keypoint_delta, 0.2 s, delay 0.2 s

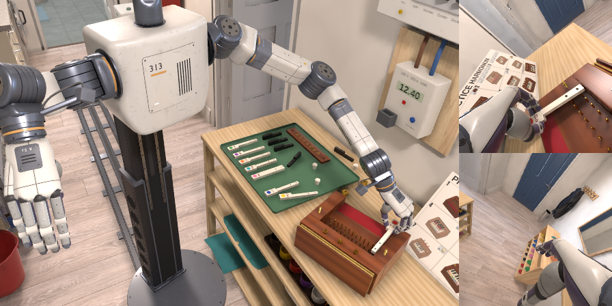R -282 479 440, 0 100 0, 37 0 -93, 96, tips 15 -12 123, 21 106 124, 4 106 125, -13 107 122, -28 104 102. L 516 918 806, 7 100 3, -70 3 72, 18, tips 15 -29 125, 24 -62 126, 6 -62 125, -10 -43 56, -22 -42 51. Base. Camera 1056, 0 61 79, 100 0 0

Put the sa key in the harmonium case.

R500500500 L499508500510500489489501510t502483495i499510497m500506498r500500500l501501501 B500500500
